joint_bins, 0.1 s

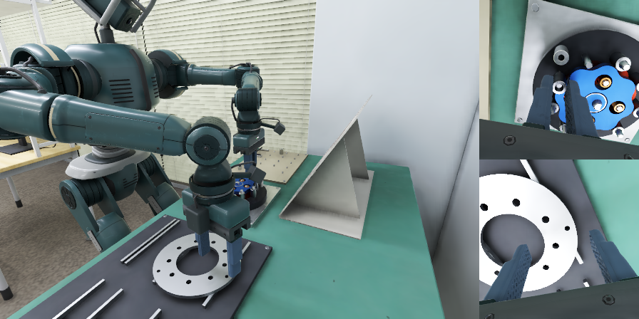R joints 87 38 -100 66 -87 79 -47, 576 -284 54, 0 0 -100, 97 -26 0, 65. L joints 87 19 -97 87 -94 83 68, 481 48 65, 1 2 -100, 0 -100 -2, 15. Torso joints 367. Base. Camera 780 -574 363, -44 82 -35, 89 46 -3

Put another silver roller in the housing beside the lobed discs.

128 128 128 128 128 128 128 151 127 128 128 128 127 127 128 18 128 128 128 128
